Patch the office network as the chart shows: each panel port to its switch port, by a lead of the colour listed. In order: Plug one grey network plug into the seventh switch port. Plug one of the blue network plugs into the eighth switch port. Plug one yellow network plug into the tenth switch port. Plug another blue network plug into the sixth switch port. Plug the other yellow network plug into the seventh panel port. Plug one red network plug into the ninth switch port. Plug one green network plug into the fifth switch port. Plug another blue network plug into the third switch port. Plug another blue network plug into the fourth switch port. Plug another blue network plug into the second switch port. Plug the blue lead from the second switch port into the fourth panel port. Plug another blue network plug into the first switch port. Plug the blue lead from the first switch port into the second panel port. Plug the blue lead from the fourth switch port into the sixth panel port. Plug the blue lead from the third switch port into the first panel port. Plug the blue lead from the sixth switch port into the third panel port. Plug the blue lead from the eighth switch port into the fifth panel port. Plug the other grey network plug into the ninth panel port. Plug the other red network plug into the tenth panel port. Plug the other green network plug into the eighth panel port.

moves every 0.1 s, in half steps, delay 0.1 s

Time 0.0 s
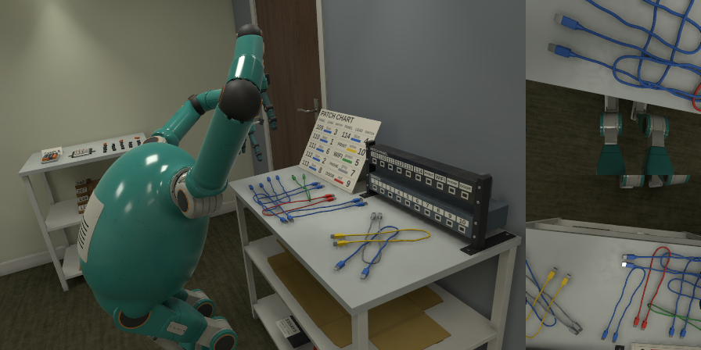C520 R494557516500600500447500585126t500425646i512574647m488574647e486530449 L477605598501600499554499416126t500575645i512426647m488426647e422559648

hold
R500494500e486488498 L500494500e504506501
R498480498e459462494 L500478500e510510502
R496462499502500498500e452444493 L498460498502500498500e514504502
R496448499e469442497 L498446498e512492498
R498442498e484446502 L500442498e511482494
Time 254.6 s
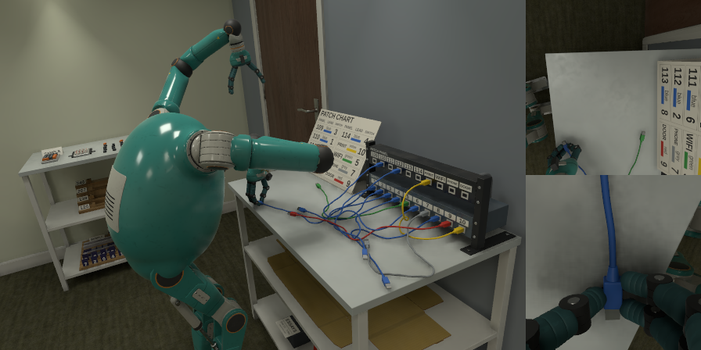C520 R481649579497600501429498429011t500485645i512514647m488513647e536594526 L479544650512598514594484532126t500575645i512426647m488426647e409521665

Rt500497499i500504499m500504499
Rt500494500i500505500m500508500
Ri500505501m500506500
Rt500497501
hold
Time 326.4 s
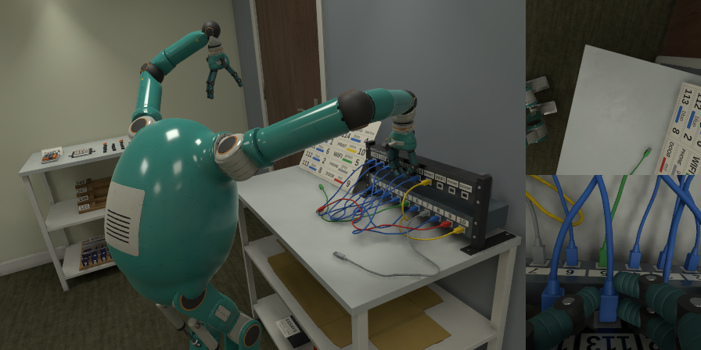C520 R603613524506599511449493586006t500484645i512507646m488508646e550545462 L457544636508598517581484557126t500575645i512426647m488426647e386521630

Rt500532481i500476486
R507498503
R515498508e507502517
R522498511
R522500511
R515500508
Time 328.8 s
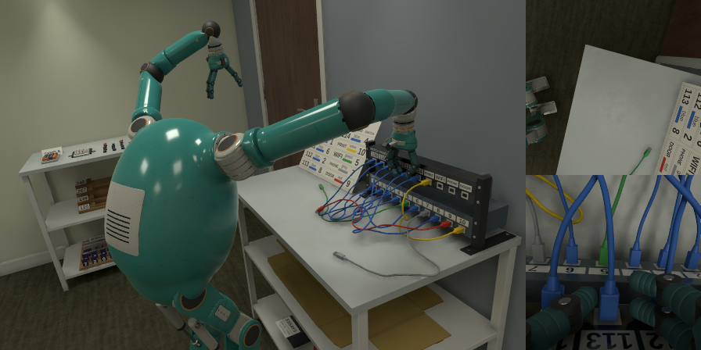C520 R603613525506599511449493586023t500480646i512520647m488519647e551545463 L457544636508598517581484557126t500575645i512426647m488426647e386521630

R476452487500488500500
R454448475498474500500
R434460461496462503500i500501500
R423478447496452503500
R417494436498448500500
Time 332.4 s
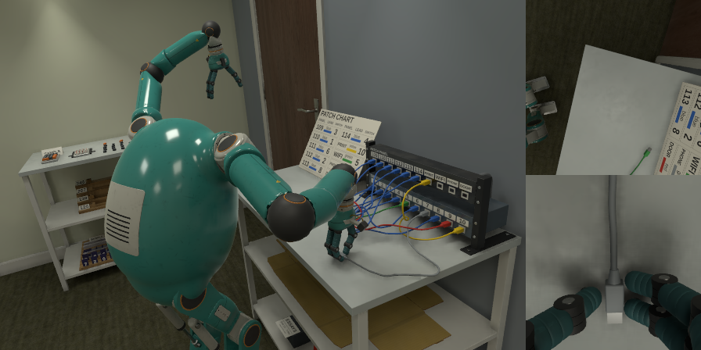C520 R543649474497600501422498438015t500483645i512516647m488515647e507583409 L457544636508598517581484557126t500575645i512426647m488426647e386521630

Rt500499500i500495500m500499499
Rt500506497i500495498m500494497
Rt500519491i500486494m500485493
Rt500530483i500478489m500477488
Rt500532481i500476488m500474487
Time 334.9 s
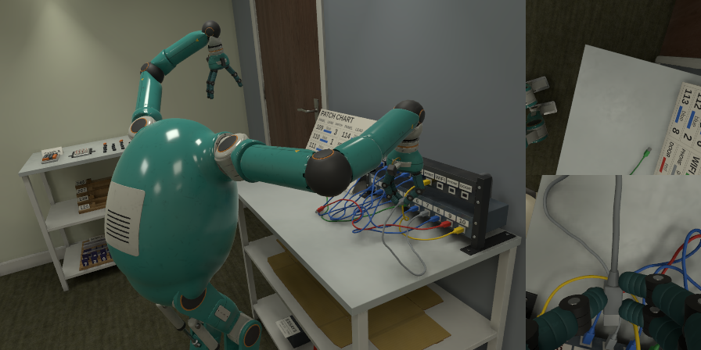C520 R591610475502599510433493574007t500487644i512512646m488510646e531564424 L457544636508598517581484557126t500575645i512426647m488426647e386521631

R598492536502548498500
R584512534500528498500
R569524528500512498500
R556522524
R539514516500500498500
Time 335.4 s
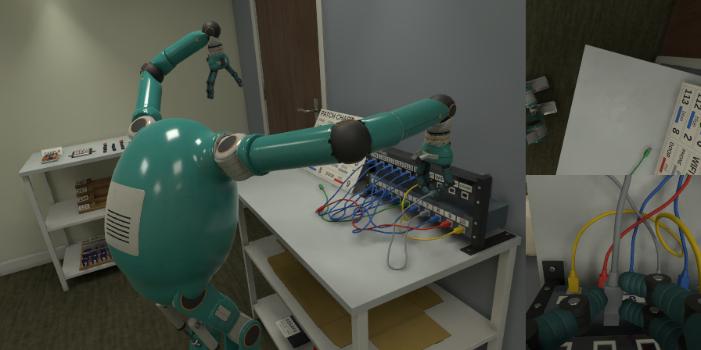C520 R612612483504599510454493588007t500487644i512512646m488510646e544555441 L457544636508598517581484557126t500575645i512426647m488426647e386521630

R517506507
Rt500528484i500477488m500476487
Rt500522489i500481492m500480491
Rt500521490i500483492m500482491
hold
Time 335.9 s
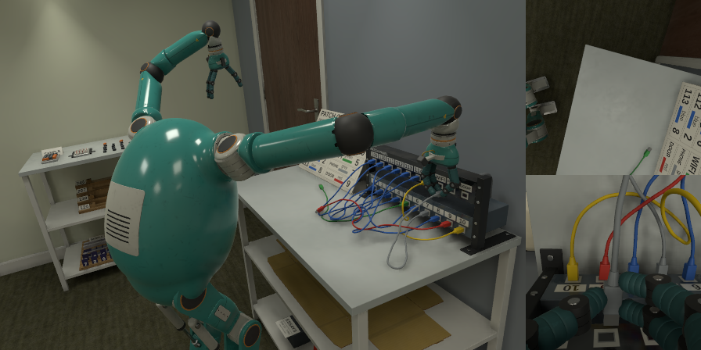C520 R614613484505599510454494588007t500487644i512512646m488511646e545554444 L457544636508598517581484557126t500575645i512426647m488426647e386521630

R502500500
R510502500498498498500
R521504503495496497500
R521502505
R517500506
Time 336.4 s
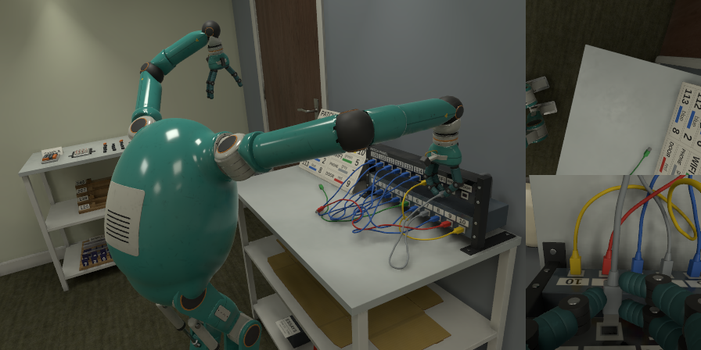C520 R617613484506599508452496588008t500487644i512512646m488510646e546553446 L457544636508598517581484557126t500575645i512426647m488426647e386521630

R517498507
R521498507
R522498509t500525487i500480490m500479490
R517500507t500520490i500483492m500483492
R509500505t500507498i500494498m500494498
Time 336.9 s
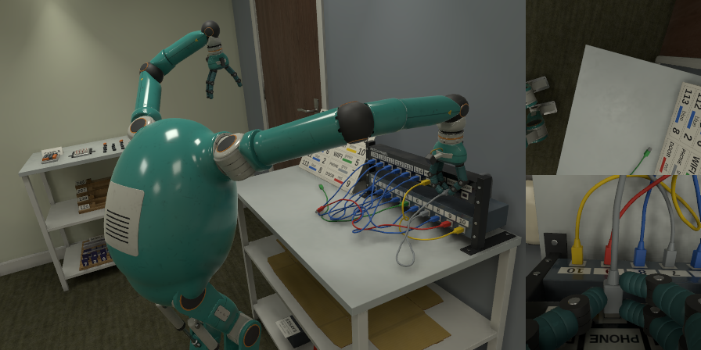C520 R620613485505600507452496588008t500487644i512512646m488511646e549550453 L456544636508598517581484557126t500575645i512426647m488426647e386521630

R500500500t500499500i500501500m500501500
R498502500t500499500
R496502499
R493500497
R491500497
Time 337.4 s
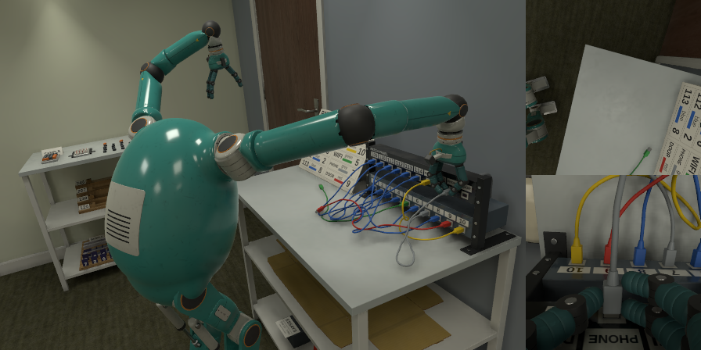C520 R620613485507599508452496588012t500484645i512514646m488513647e548551450 L457544636508598517581484557126t500575645i512426647m488426647e386521630

hold
hold
Rt500501499m500499499
Rt500499500i500496500
Rm500499500
Ri500496500m500501500
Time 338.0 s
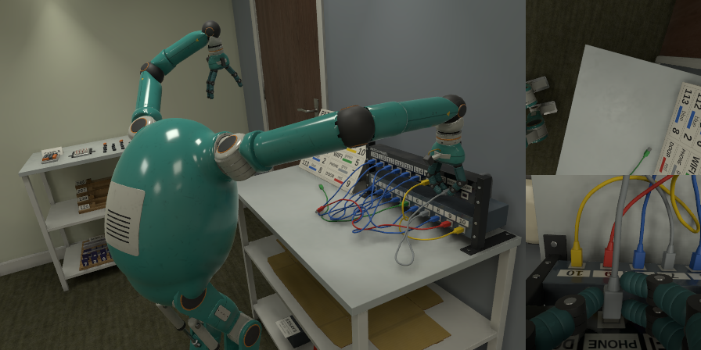C520 R619613485507599508452496588011t500484645i512512646m488513646e547551449 L457544636508598517581484557126t500575645i512426647m488426647e386521630

Rt500499500i500495500
Rt500511496i500492497m500492497
Rt500523489i500483491m500482492
Rt500532481i500476486m500475487
hold
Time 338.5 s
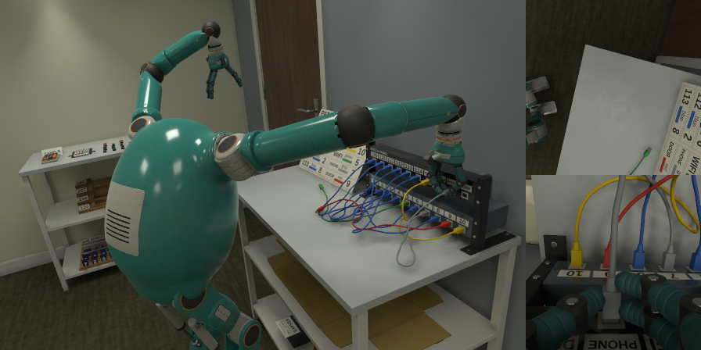C520 R619613485507599508452496588006t500486644i512509646m488510645e547551449 L457544636508598517581484557126t500575645i512426647m488426647e386521630

R505500503t500530482
R515500508
R522498509
R522498511
R511502506
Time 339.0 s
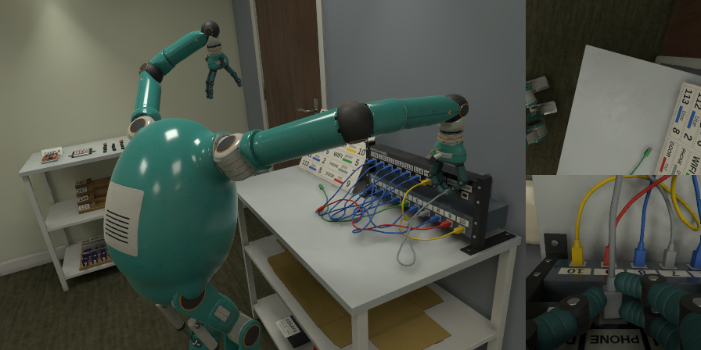C520 R620613485505600507452496588006t500487644i512509646m488511646e549550453 L456544636508598517581484557126t500575645i512426647m488426647e386521630

R498500500
R493500497
hold
hold
hold
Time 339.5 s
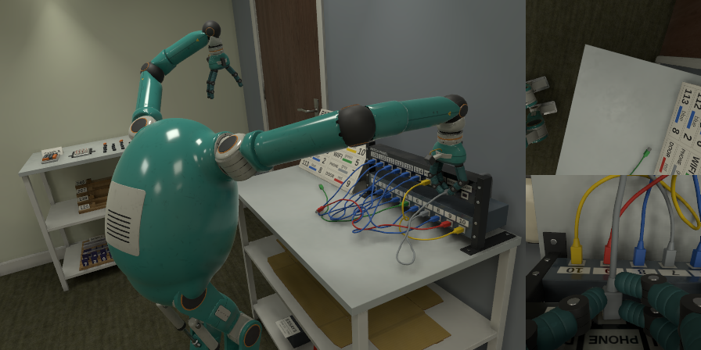C520 R620613485507599508452496588006t500487644i512509646m488511646e548551450 L457544636508598517581484557126t500575645i512426647m488426647e386521630

Rt500526485i500479489m500479489
Rt500514493i500491495m500490495
Rt500499500i500505500m500503500
Rt500493502i500510501m500508501
Rt500493502i500510501m500508501
Rt500493502m500507501
Rt500498500i500502500m500503500
Rm500501500
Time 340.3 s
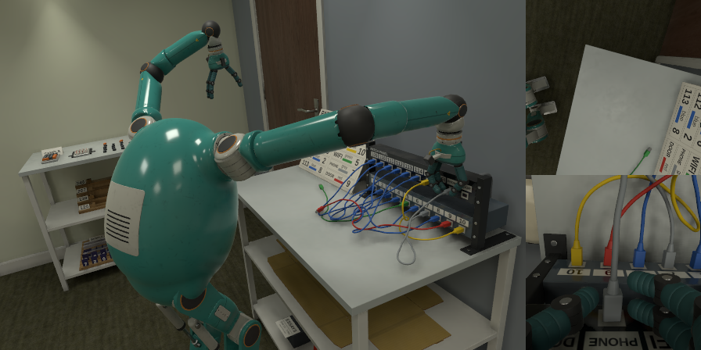C520 R619613485507599508452496588023t500479646i512520647m488519647e548551450 L457544636508598517581484557126t500575645i512426647m488426647e386521630

Rm500499500
hold
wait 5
Re501506496
hold
Re501510496
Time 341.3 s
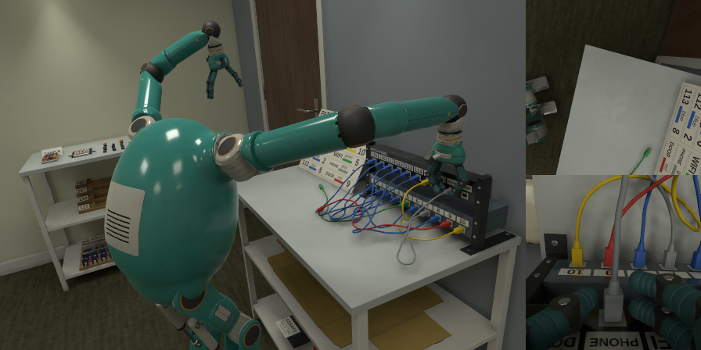C520 R620613485507599508452496588022t500480645i512519647m488519647e548552450 L457544636508598517581484557126t500575645i512426647m488426647e386521631

hold
Re505514495
hold
Re505524493
Re507532493
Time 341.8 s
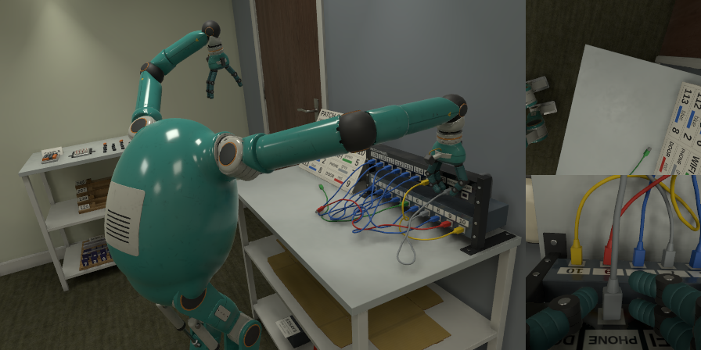C520 R619613485506599508452496588022t500480645i512519647m488519647e548556448 L457544636508598517581484557126t500575645i512426647m488426647e386521630

Re505532493
R500498500e505532495
R500498500500498500500e506536497
Re506538499
Re506540501
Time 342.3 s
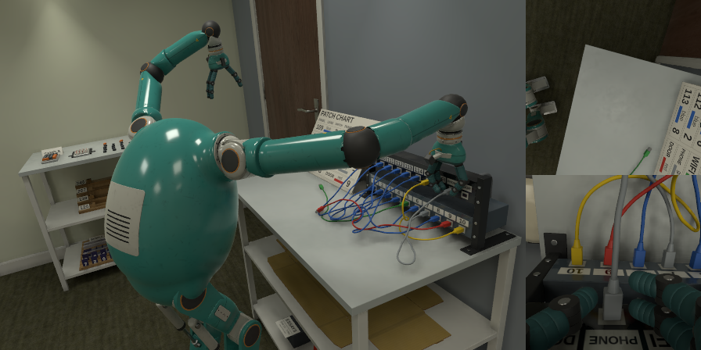C520 R619613485506599508451496587022t500480645i512519647m488519647e550565447 L457544636508598517581484557126t500575645i512426647m488426647e386521631

R500498502e507540503
Re507542509
R498494500t500498500i500502500m500502500e505538507
R489474494498496500500e500514500
R474452492496488503500
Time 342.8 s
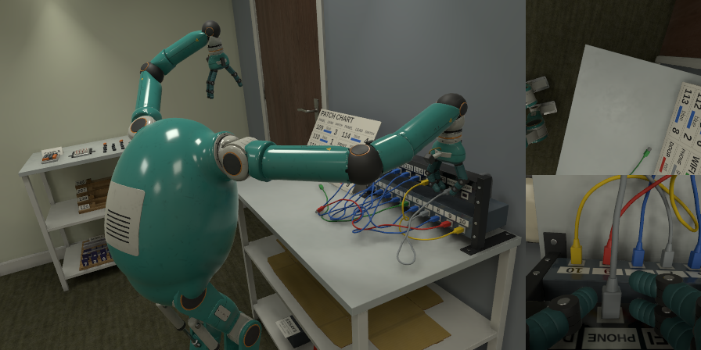C520 R619612485506599508451496587024t500479645i512520647m488520647e551574448 L457544636508598517581484557126t500575645i512426647m488426647e386520630

R447450496495472505500
R424462507493458509500
R414480535490452512500
R412494562487450510500
R410502574487450510500
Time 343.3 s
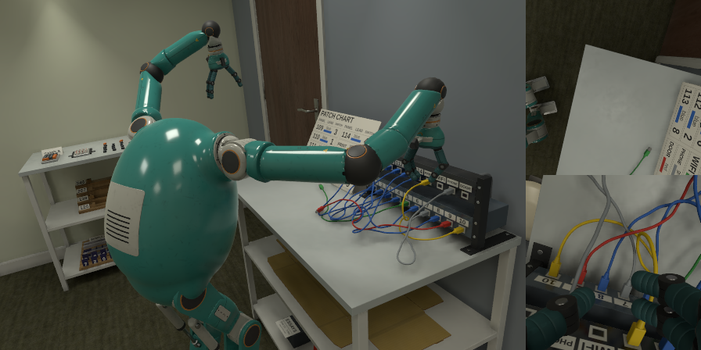C520 R599602491498600501423498564026t500478645i512521647m488521647e549573445 L457544636508598517581484557126t500575645i512426647m488426647e386521630

R411504578489450510500
R409504580487450508500
R412504576487452508500e506430527
R432504559491464505500e502430524
R452504542495474505500e501450522
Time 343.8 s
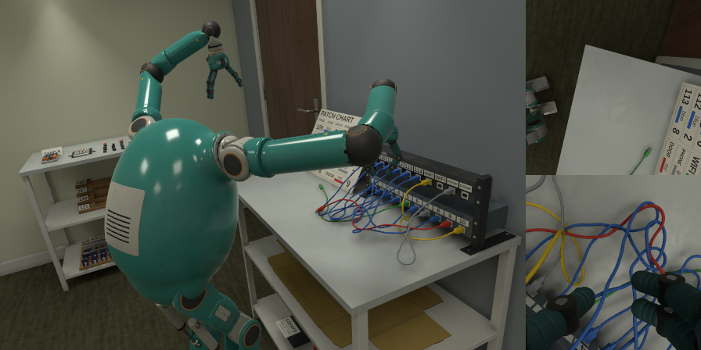C520 R577603511495599487403498526026t500478645i512521647m488521647e551559451 L457544636508598517581484557126t500575645i512426647m488426647e386521630

R463502534497478505500e512494525
R464502532496480503500
R461502536496478501500
R450504546492472501500e528532550
R441502553490468500500e526506563
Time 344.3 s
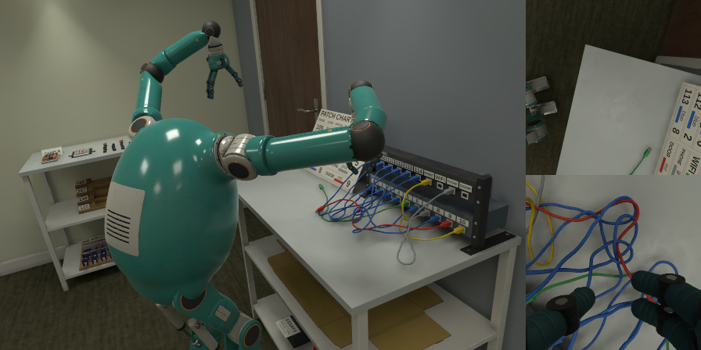C520 R566604521496598480400497504026t500478645i512521647m488521647e557564461 L457544636508598517581484557126t500575645i512426647m488426647e386521630

R436502556490466500500e522490563
R432504559490462500500e519480574
R428506561490458498500e517482588
R425518566489452496500e515492601
R421544569487444496500e510506618
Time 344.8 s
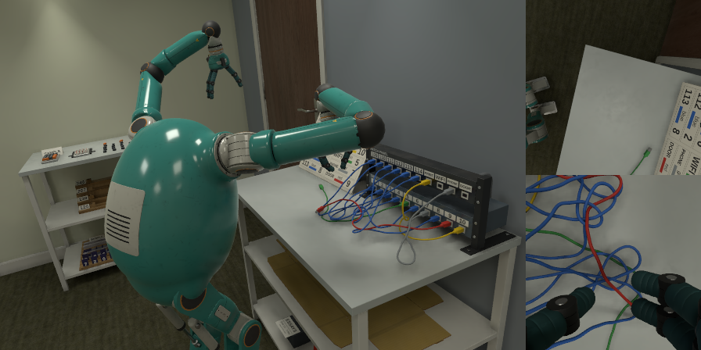C520 R547606537509595471406498466026t500478645i512521647m488521647e562561484 L457544636508598517581484557126t500575645i512426647m488426647e386521630

R432572559485442494500e503526615
R448590542487446492500e498544593
R460602530491450491500e495544574
R469600523493454493500e491524562
R480572515495466495500e490506544
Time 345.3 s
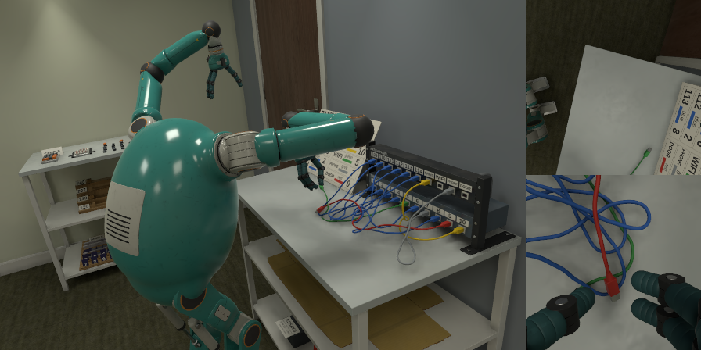C520 R534630549531590469433498426026t500478645i512521647m488521647e561570508 L457544636508598517581484557126t500575645i512426647m488426647e386521631

R491532507e495498519
hold
hold
R502502498502498500500i500499500m500499500
R503518495505490491500t500502499i500498499m500498499e500498500
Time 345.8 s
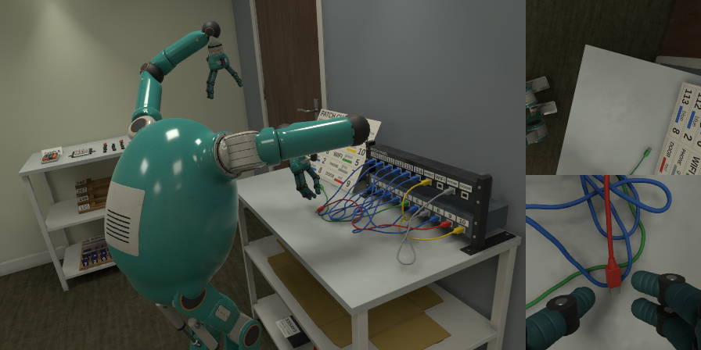C520 R533634550535589471439498421026t500478645i512521647m488521647e561570511 L457544636508598517581484557126t500575645i512426647m488426647e386521630

R505536491510484484500t500506498i500495498m500495498e497496507
R504540489510484484500t500502500i500499500m500498500e499494506
R507536491508486489500t500505499i500497499m500496499e499496504
R509528495505492493500t500497501i500502501m500502501
R511524494t500497501
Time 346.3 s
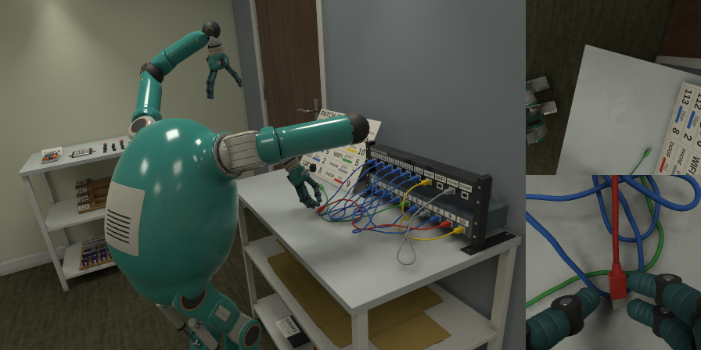C520 R535643548548586482449511414018t500482644i512518645m488517646e561569512 L457544636508598517581484557126t500575645i512426647m488426647e386521630

R511522494m500503501
R510518497
R506510497
hold
R500500500
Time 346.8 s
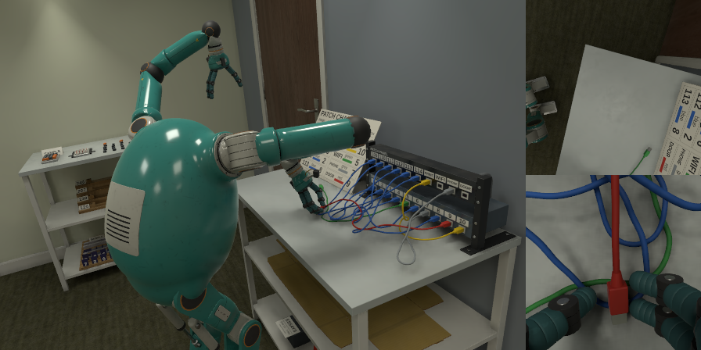C520 R537647547548586482449511414024t500479645i512520646m488519646e561571510 L457544636508598517581484557126t500575645i512426647m488426647e386521630

Rt500504500i500497500m500496500
Ri500496500m500495500
Rt500505500i500496500
Rt500505500i500496500m500495500
Rt500505500i500496500m500495500
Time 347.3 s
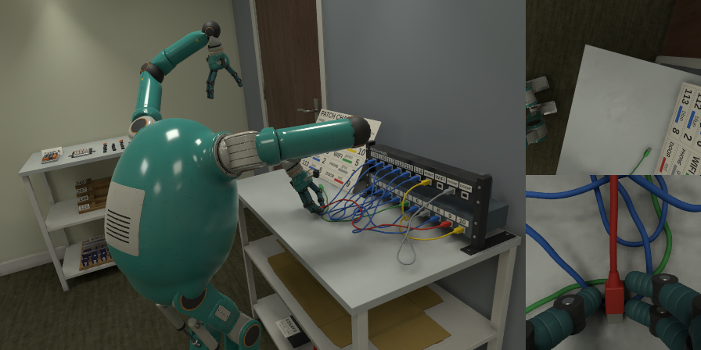C520 R537647547548586482449511414014t500484645i512516646m488515647e561571510 L457544636508598517581484557126t500575645i512426647m488426647e386521631

Rt500505500i500496500m500495500
Rt500499500i500495500m500500499
Rt500513495i500491497m500490496
Rt500526487i500481492m500480491
Rt500534478i500474486m500473486
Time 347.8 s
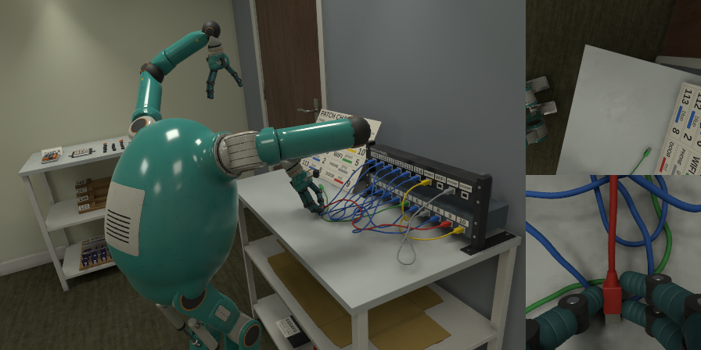C520 R537647547548586482449511414008t500487646i512513647m488512646e561571510 L457544636508598517581484557126t500575645i512426647m488426647e386521631

Rt500533479
Rt500530482i500476488m500475488
Rt500524487i500481491m500480491
Rt500523488m500481492
hold
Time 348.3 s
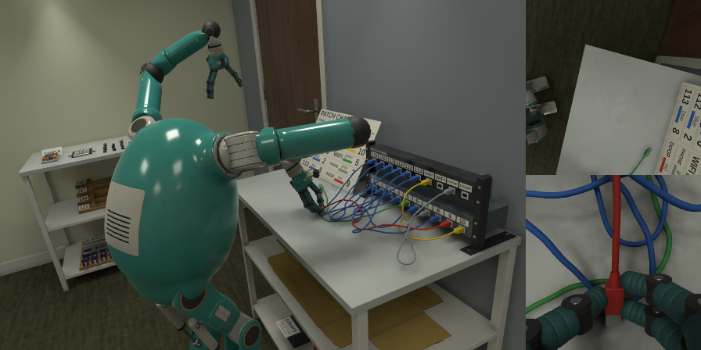C520 R537647547548586482449511414007t500488645i512513647m488512646e561571510 L457544636508598517581484557126t500575645i512426647m488426647e386521631

R500496500i500481491
R500472500503506506500
R502444500506516513500
R508428499509532521500
R516424498512548525500
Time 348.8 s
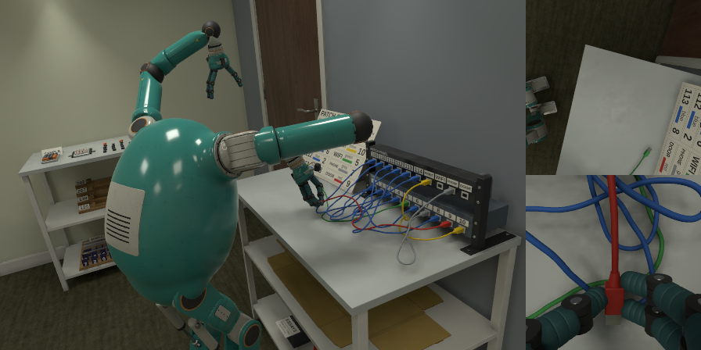C520 R537637547538591481438509422007t500488645i512513647m488512647e562564503 L457544636508598517581484557126t500575645i512426647m488426647e386521630

R522426499516556526500m500480491
R526432498518560526500e496454422
R528438496520564523500
R527440494521564519500
R529448492520564515500
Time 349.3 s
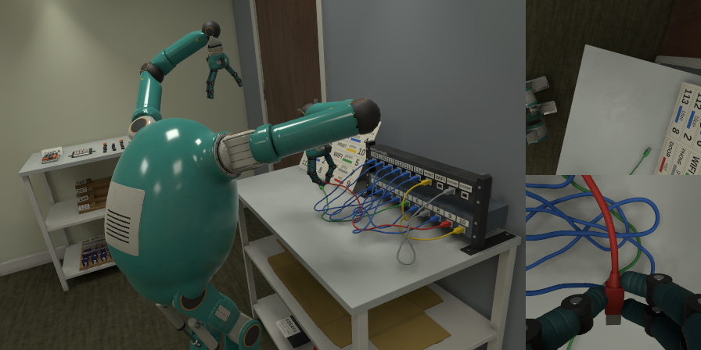C520 R544618546506599486405502469007t500488645i512513647m488512647e560553483 L457544636508598517581484557126t500575645i512426647m488426647e386521630

R531452489520564511500
R532460487517566507500
R534464487515566504500
R538470484512566500500
R538474482512566498500
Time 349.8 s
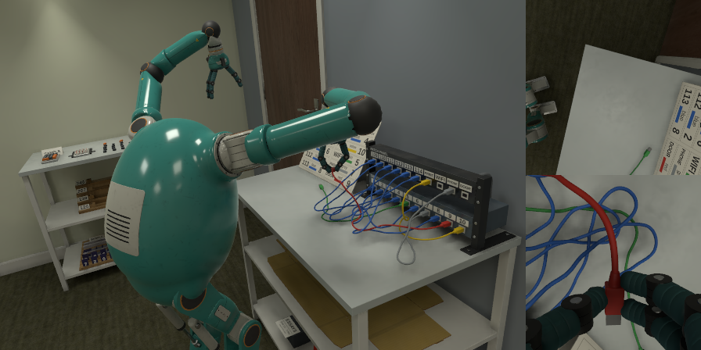C520 R553607543497600502405496530007t500488645i512513647m488512647e556549467 L457544636508598517581484557126t500575645i512426647m488426647e386521630

R539478478510568499500
R539480476508568499500
R540482472506568497500
R540486468503568495500
R541488461502568498500
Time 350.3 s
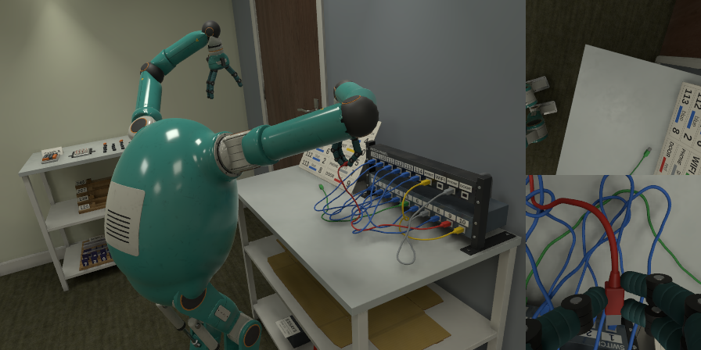C520 R564602536503599510441494581007t500488645i512513647m488512646e550547456 L457544636508598517581484557126t500575645i512426647m488426647e386521630

R540492456502568498500
R543494447502568498500
R543498439500566498500
R546500428500564500500e472498460
R547502420500558500500
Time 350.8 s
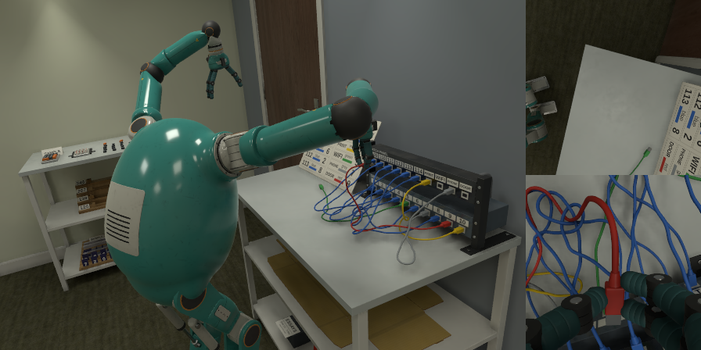C520 R576601520510599507500493600007t500488645i512513647m488512646e544546446 L457544636508598517581484557126t500575645i512426647m488426647e386521630

R546504418500540500500
R544508416498524500500
R541506421500508500500
R539506425500496498500
R538510428500486498500
